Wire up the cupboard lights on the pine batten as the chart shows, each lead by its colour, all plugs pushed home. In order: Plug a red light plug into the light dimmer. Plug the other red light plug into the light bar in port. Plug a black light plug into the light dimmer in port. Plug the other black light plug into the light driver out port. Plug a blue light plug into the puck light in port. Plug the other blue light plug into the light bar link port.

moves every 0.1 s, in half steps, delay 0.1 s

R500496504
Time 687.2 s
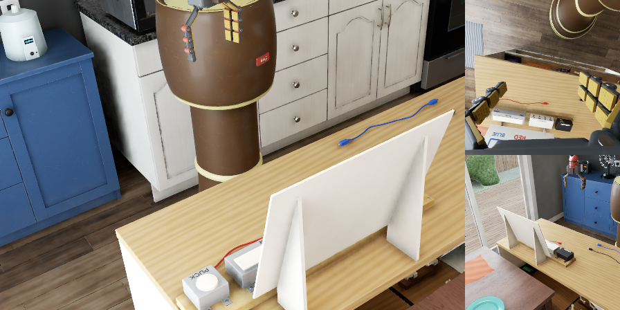C532 R480637581500600501568499574132e480496658

B501496500
B504487500
R497498499 B508475500
B512462500
B515452500
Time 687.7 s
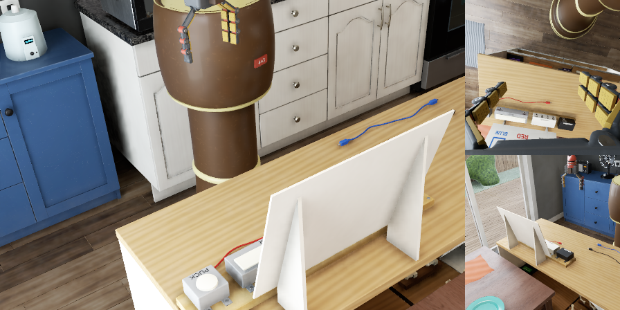C532 R476636572500600500568500574132e475497648

B517445500
B519440500
B519439500
B518441501
B517446501
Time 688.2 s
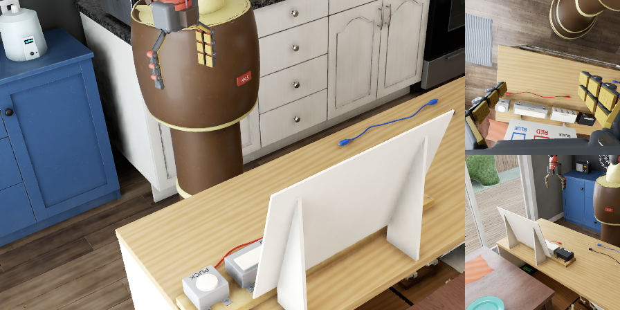C532 R461637542500600501568499574132e461496620

B514453500
B511464500
B508476500
B504489500
hold
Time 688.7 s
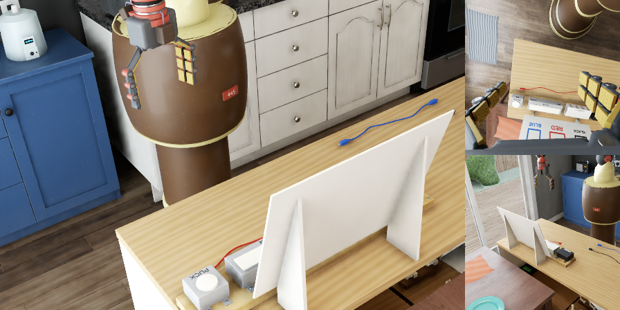C532 R454637526500600501568499574132e454496605

hold
hold
hold
hold
hold
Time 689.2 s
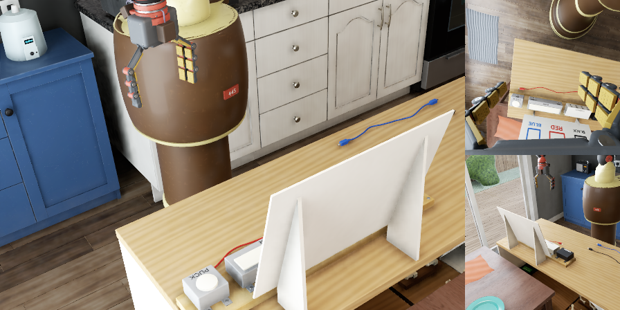C532 R454637526500600501568499574132e454497604

hold
hold
hold
hold
R519512502500494500460
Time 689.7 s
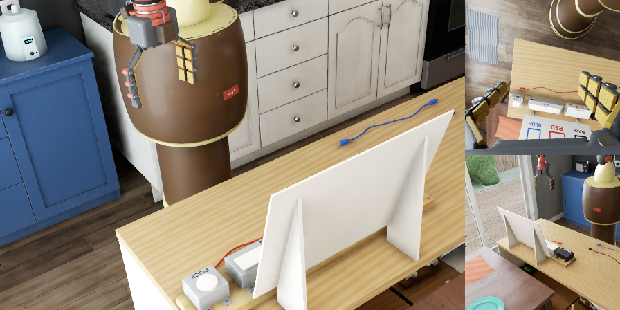C532 R454636527500600501568499574132e454496604

R544530503500486500460
R570548506500474500460
R588558508500464500500
R597568508499454498460
R599568507496448497460
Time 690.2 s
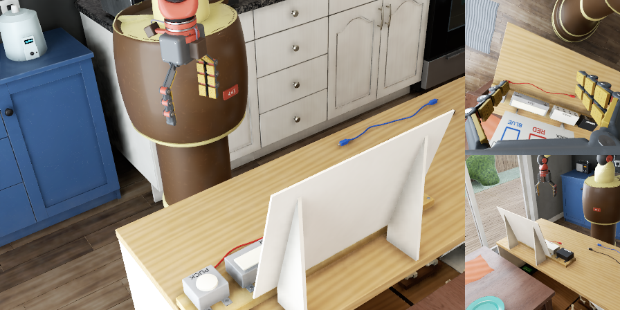C532 R473650527499600501546499589117e463502596

R598570510498442496460
R598568510499438498460
R599570507499436498460
R601570506498436496460
R601570506498438496460
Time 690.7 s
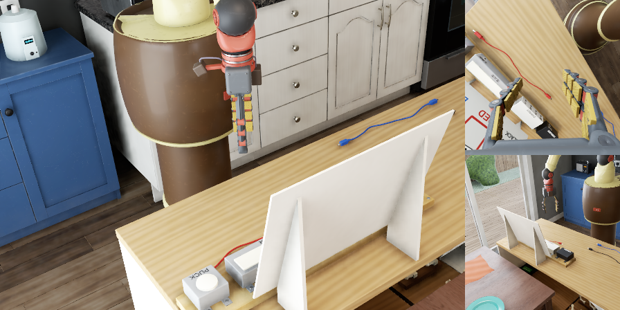C532 R499670529499600501491499600071e479515586

R599570507499438498460
R596574509499442498467
R591576509498446496500
R581576507498456496500
R570572506498464496500
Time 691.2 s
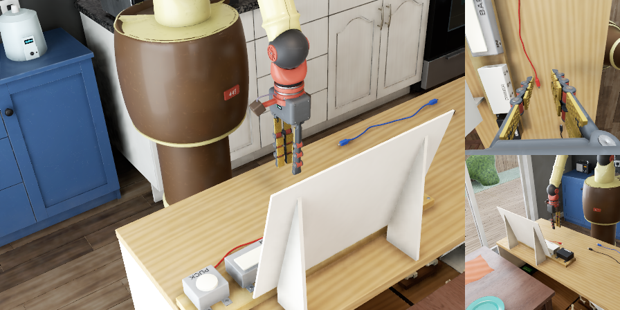C532 R526693530499600501442499581029e496531578

R549562505499476498500
R532546502497486499500
R514524502
R504504503498498496500
hold
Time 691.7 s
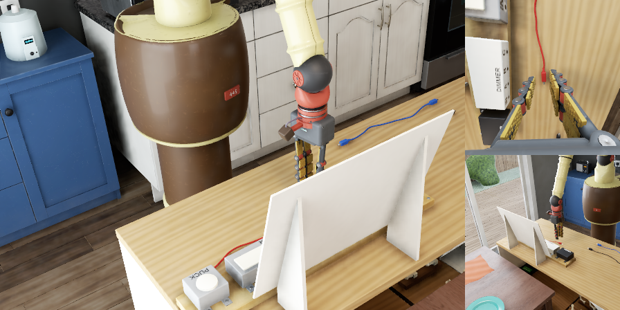C532 R532701531500600500434500575029e503541576

hold
R498498501500500500500
hold
R499508503
R497526504500502500500
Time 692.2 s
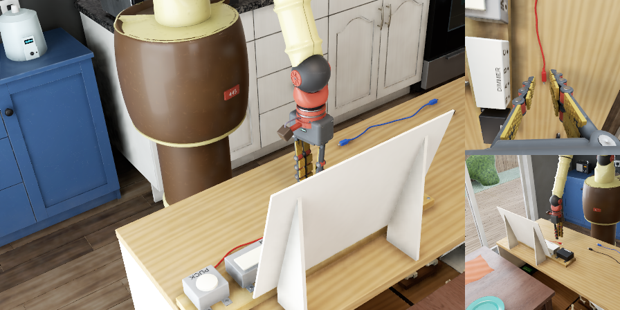C532 R532702531500600500434500575029e503541575

R495542504500504500500
R495548504500506500500
R497542504
R497532504
R498516501
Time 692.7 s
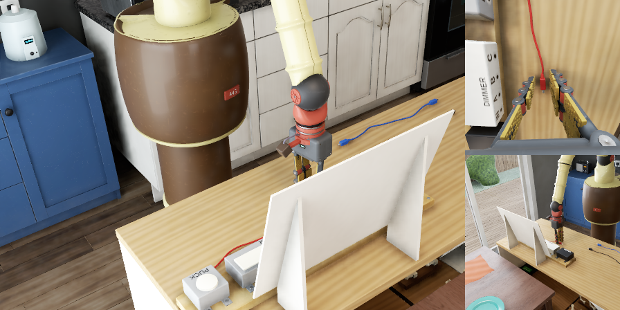C532 R531714531500600501436499577029e505550572

hold
R499496503
R499496503498500501471
R499498503
hold
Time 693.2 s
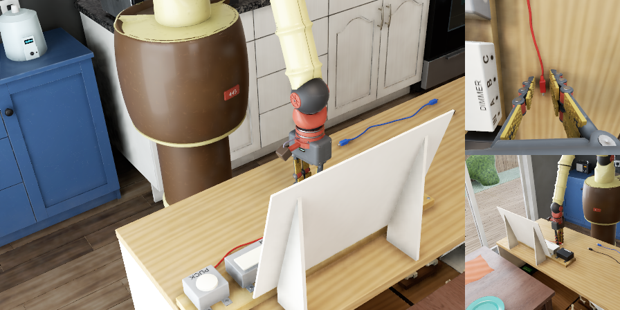C532 R531715531500600500436500577029e505551571

hold
hold
hold
hold
hold
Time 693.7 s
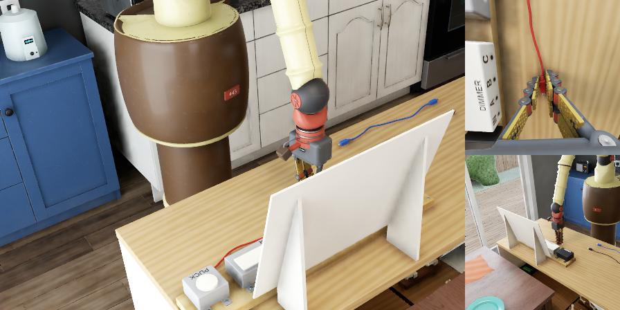C532 R531715531500600500436500577012e505551572

hold
hold
hold
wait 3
R499494503
hold
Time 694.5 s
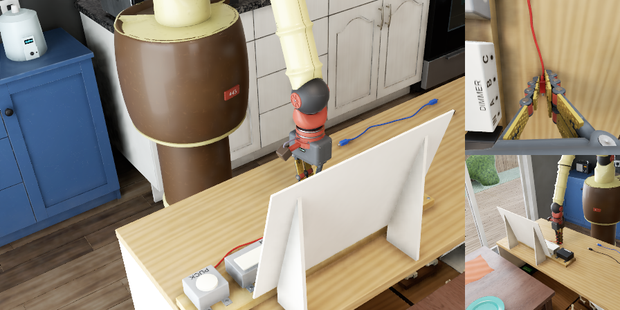C532 R531715531500600500436500577011e505551572

hold
R499496503
hold
R498494501
R501480497500508500500
R503466492500520500500
R503466492500540500500
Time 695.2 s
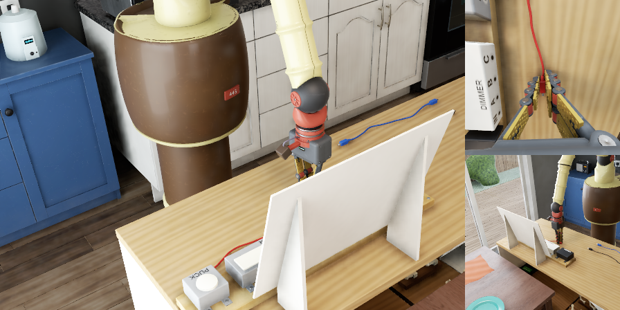C532 R532711530500600500442500581011e505548572

R500478496502560499500
R499484498499570498500
R501484497499572498500
R499486498500570500500
R498486496502570499500
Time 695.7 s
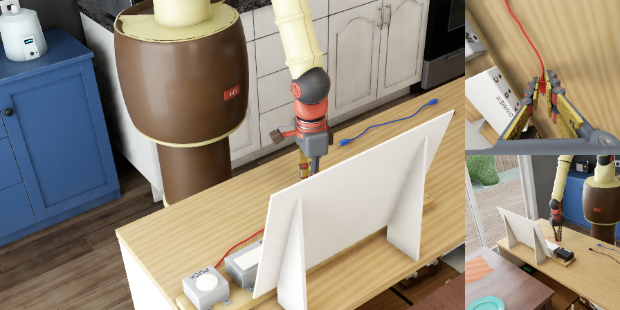C532 R532707529500600500493500600011e504545573

R496490497502572499500
R497494495500572500500
R499498494500570500500
R502498490500570500500
R504498489500568500500
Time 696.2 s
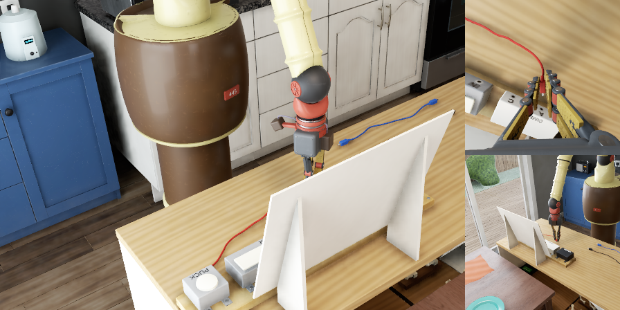C532 R532706527500600500555500584011e503546572

R507500488500562500500
R512500483499544498500
R513500480499524498500
R507500488
R503498496498502501500
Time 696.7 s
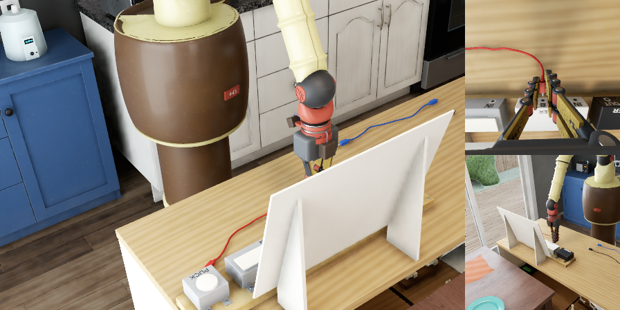C532 R534707522500600500584499555011e504549571

hold
hold
hold
hold
R502496499
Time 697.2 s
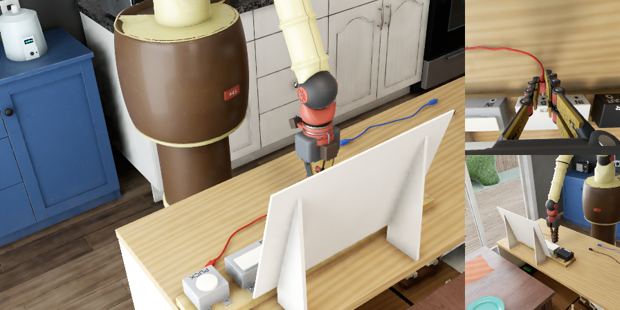C532 R534707522500600500584500555011e504549571

R504496498
R505496496
R505498496
R505498493
R505496493
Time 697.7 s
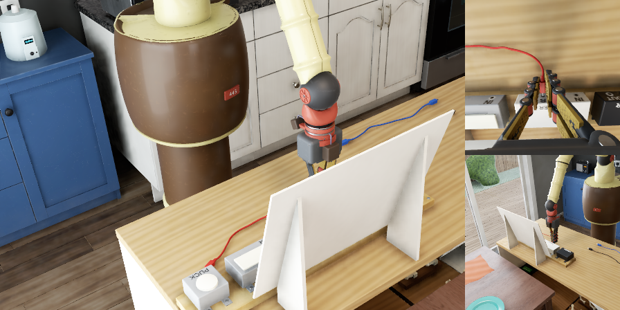C532 R536707521500600500584500555011e505550570

R507494492
R508492489
R509492487
R510492484
R511492481
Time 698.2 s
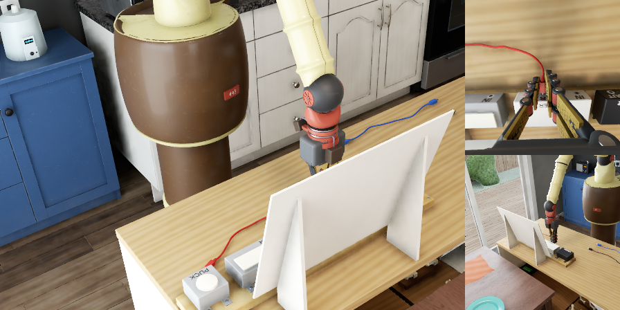C532 R537708519499600501584500555011e505552569

R514492480
R515492477
R514492478
R498496501496500497500
hold
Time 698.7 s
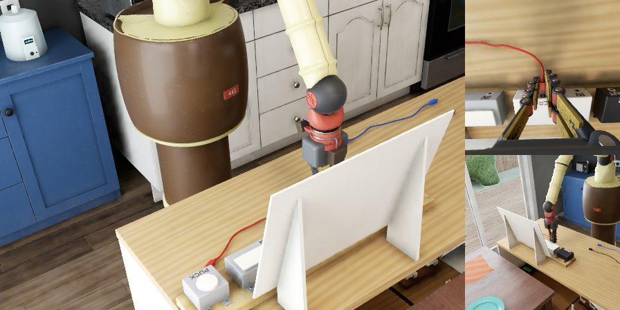C532 R537708518498600502584500555011e506553569

hold
hold
R500494500
hold
R498492501
R499492503
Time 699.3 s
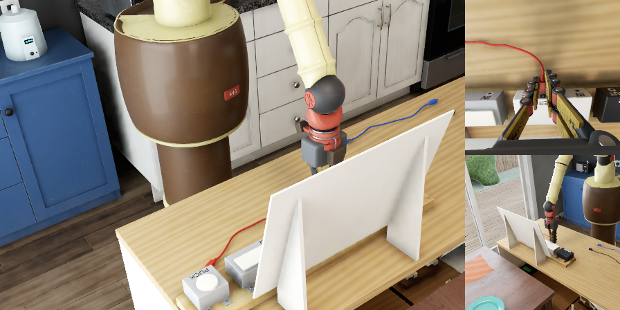C532 R537708518499600501584500555011e505552569

R497492504499502498500
hold
hold
R499496503
hold
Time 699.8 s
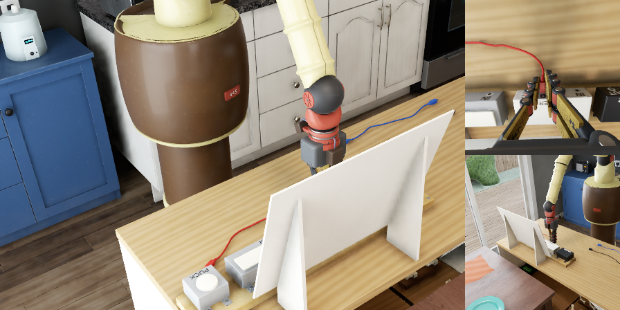C532 R537708518500600501584499554011e505551569

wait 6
R499496503500500500518
hold
hold
hold
hold
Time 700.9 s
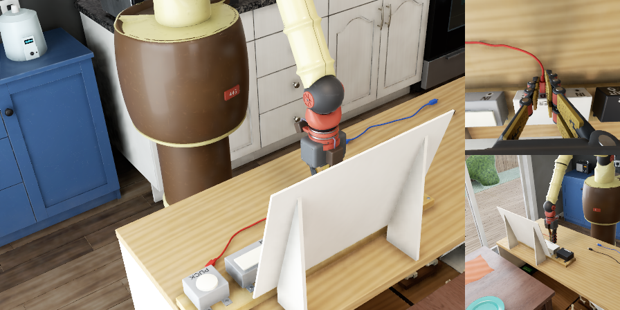C532 R537708518500600501584499554016e505551569

hold
hold
R494482505
R485456510498500501500
R458442501498510501500
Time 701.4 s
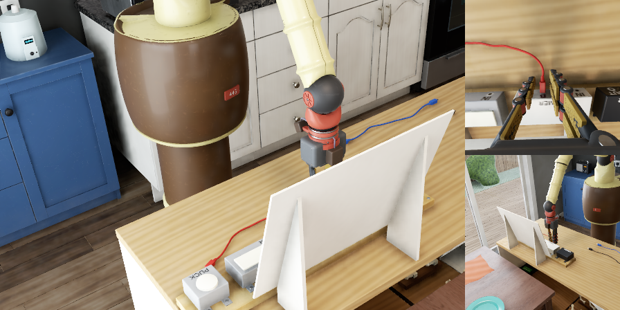C532 R536704519500600500584500554029e504548571

R424446482500526500500
R399466463500542500500
R392486448500556500500
R392498444500564500500
R397498444500566500500
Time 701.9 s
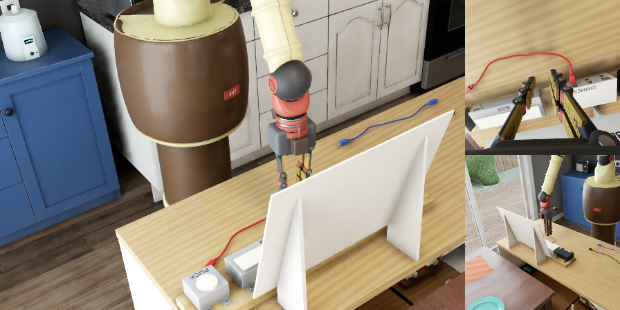C532 R512697508500600500599500516029e488542566

R398496447501566502500
R397494448499566503500
R398496450499560503500
R403498452498552501500
R419504462498538501500
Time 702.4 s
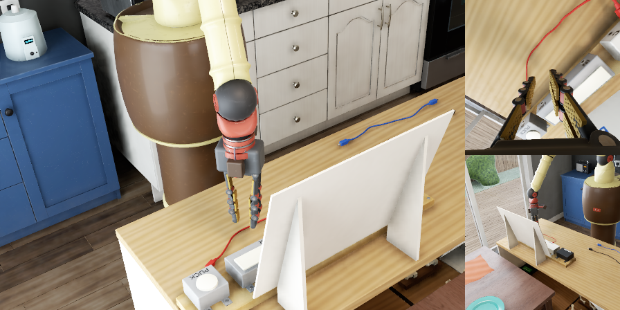C532 R487697495500600500593500465029e472546559

R439504470498522501500
R463504485499510503500
R487498495
R499496503498500501500
hold
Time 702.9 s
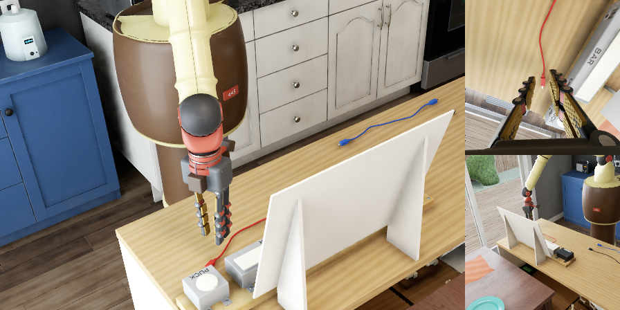C532 R476699489500600500587501451029e467548557

hold
R496510497500502500500
R493530490500506500500
R491550487500510500500
R493558486498510501500
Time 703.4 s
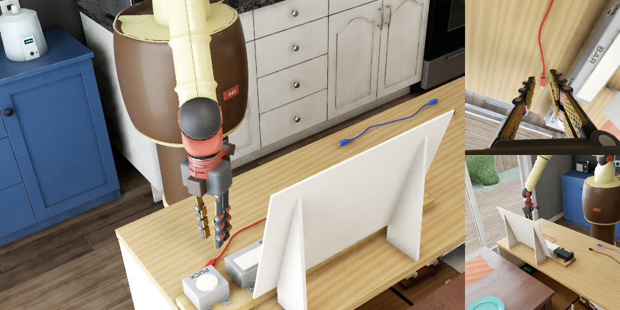C532 R475703487500600500585500448029e466554554

R495552494498508501500
R497536499
R499518503
hold
hold
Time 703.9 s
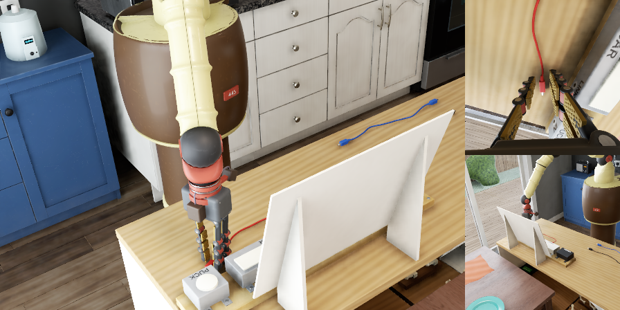C532 R474715485499600500583501444029e466562551

R501496502500500500471
hold
hold
R499496503
hold
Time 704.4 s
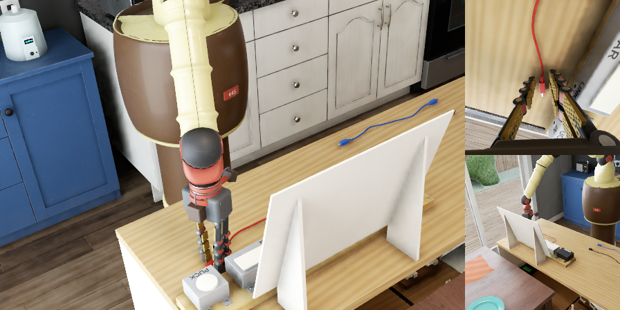C532 R474715485499600500583501444017e466563551

hold
hold
hold
hold
hold
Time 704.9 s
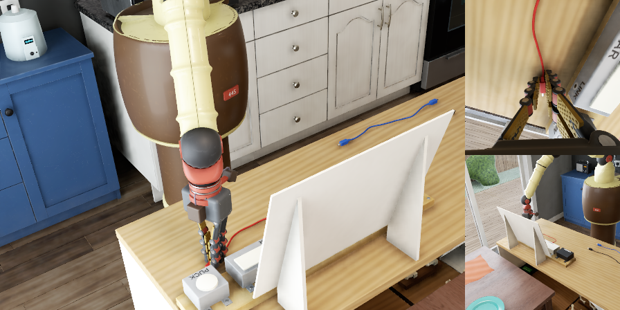C532 R474715485499600500583501444011e466563551

hold
hold
R500496504
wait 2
R503492505
R513472514499492498500
R528454524499482498500
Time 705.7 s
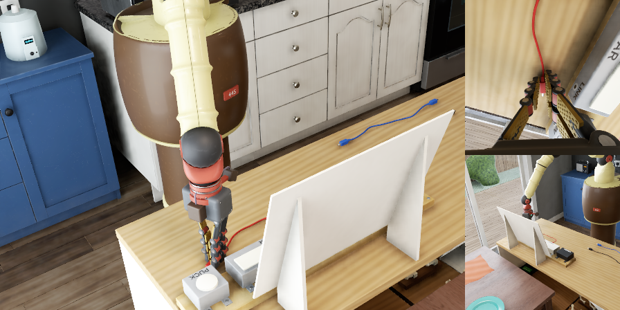C532 R475713486500600500584500446011e467560552

R549452541500460500500
R565466555501440502500
R568482556501428502500
R561494552502426499500
R560498549502428499500
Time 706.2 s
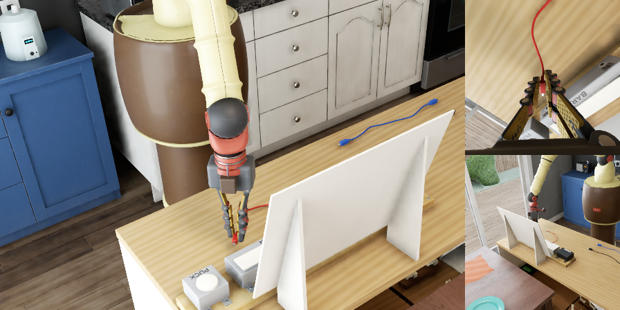C532 R491706499499600499600501496011e476550559

R560496549502428499500
R568496547500430500500
R574498542500436500500
R565502519500458500500
R548504499502478499500
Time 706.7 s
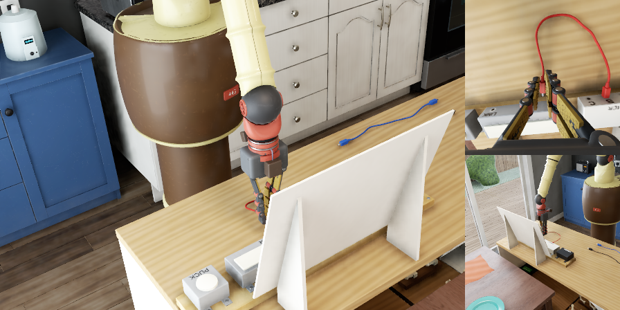C532 R508706509499600499586501551011e487549563

R524502490501492497500
hold
hold
hold
hold
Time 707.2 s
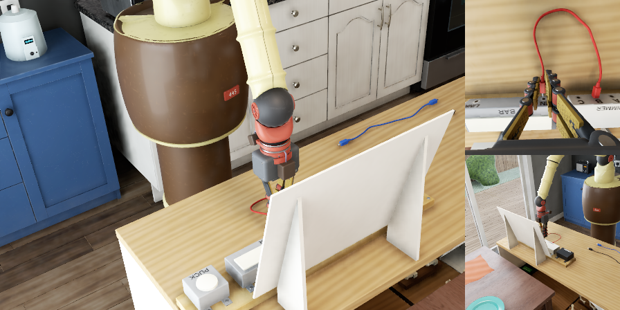C532 R511707507501600500584500554011e489550563

hold
R503498501
R504498498
R505498496
R505496493
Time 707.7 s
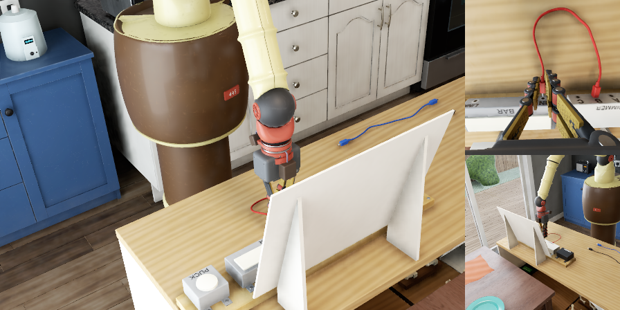C532 R512708506500600500584500554011e489551563

R507496492
R505496493
R505496493
R508496489
R510494488
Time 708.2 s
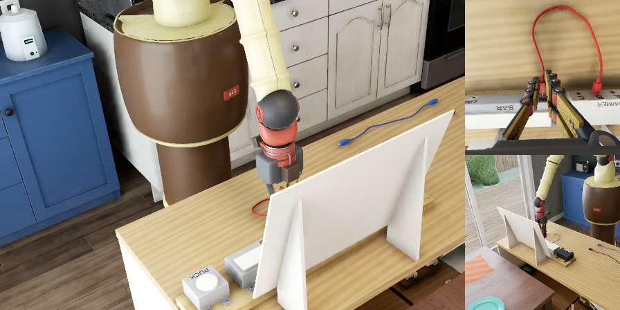C532 R513708505500600500584500554011e490552562

R511494486
R512494483
R513494480
R514494480
R514492480
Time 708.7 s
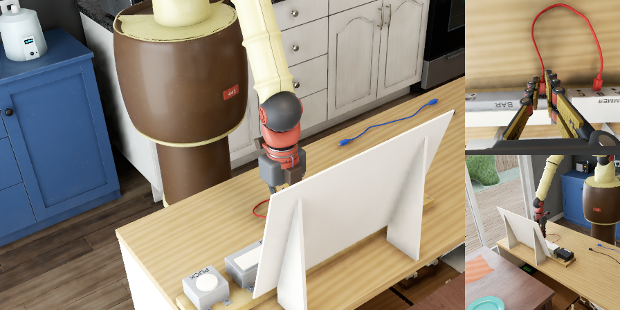C532 R514708503499600502584500554011e491554561

R501496502497500499500
hold
hold
hold
hold
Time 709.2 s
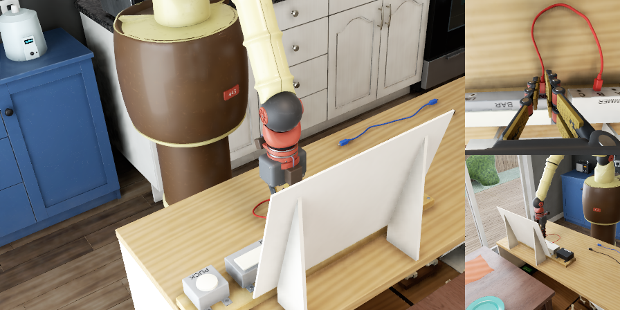C532 R514708503499600501584500554011e490553561

hold
R500494504496500497500
hold
hold
R500496504
hold
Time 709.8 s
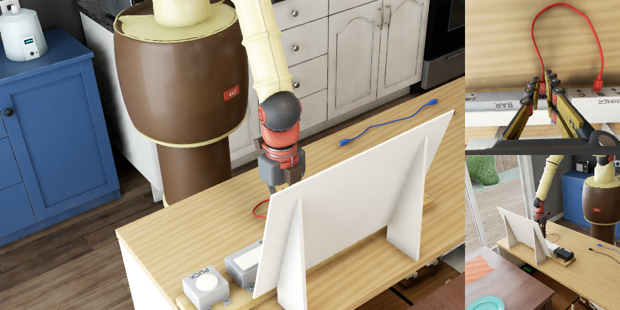C532 R514708503500600500584500554011e490553562

hold
hold
R499496503
hold
hold
hold
R499496503500500500518
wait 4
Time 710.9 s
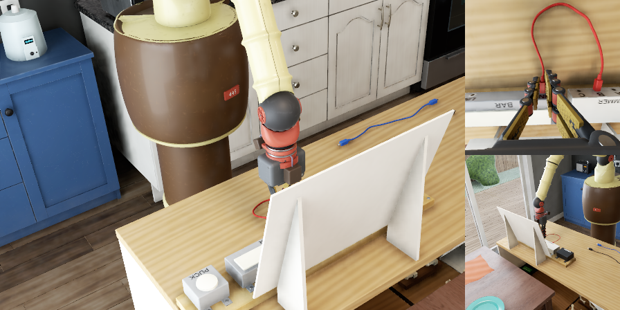C532 R514708503500600500584500554013e490553562

hold
hold
hold
hold
R499480512
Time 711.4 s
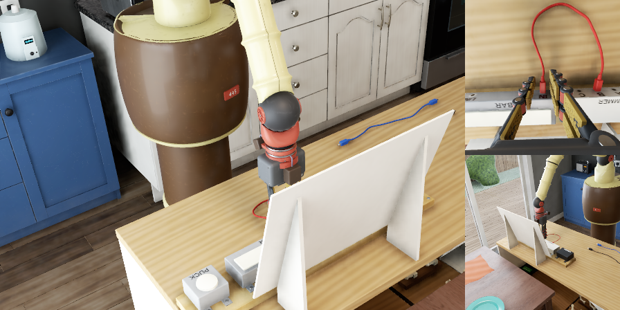C532 R514708503500600500584500554029e490553562

R497456521
R513444545498510501500
R540450576500524500500
R565468595500538500500
R577484598500550500500
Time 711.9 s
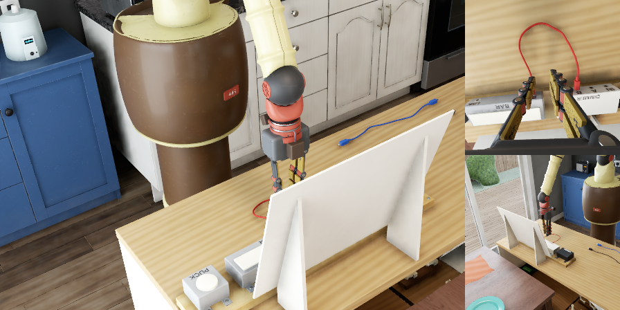C532 R523697520500600499593500536029e494540571

R582496598502560499500
R581498596502566499500
R575498595502568499500
R574496593502568499500
R576496592501568497500
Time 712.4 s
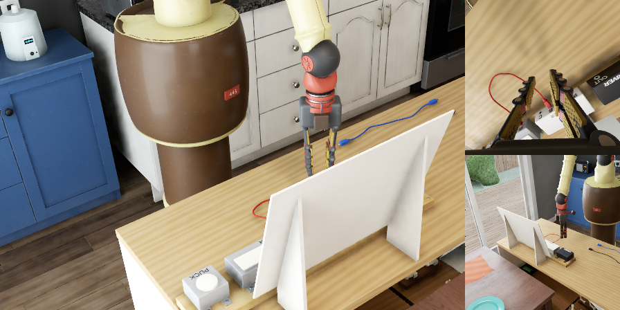C532 R541697543499600499598501482029e509536585

R575498595501568497500
R575498595503566496500
R580496595503564496500
R577502594501558497500
R572508587502550499500
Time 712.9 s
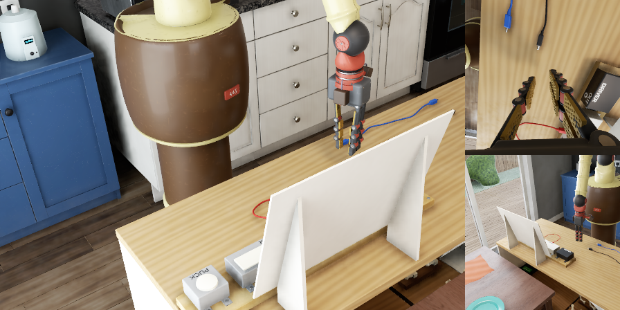C532 R564698570499600499568500427029e522535600

R558516572502536499500
R543520550501522497500
R523516529501510497500
hold
R498498501
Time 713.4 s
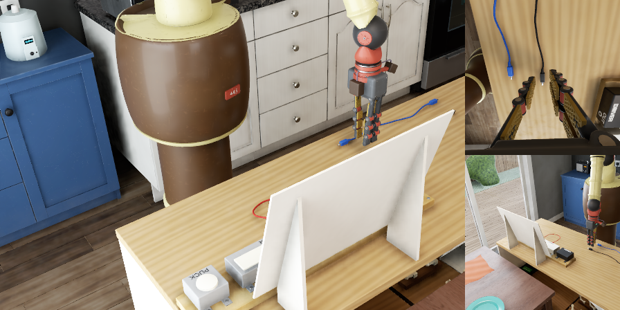C532 R572702580499600499557500418029e530539606

hold
R498496501502500499500
hold
R497502499
R496518500500502500500
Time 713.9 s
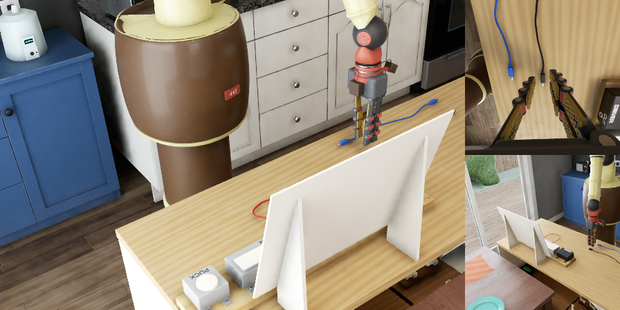C532 R572702580499600500557500418029e530539606

R496534500500504500500
R497544499
R496544500499502498500
R496534500499502498500
R496520502
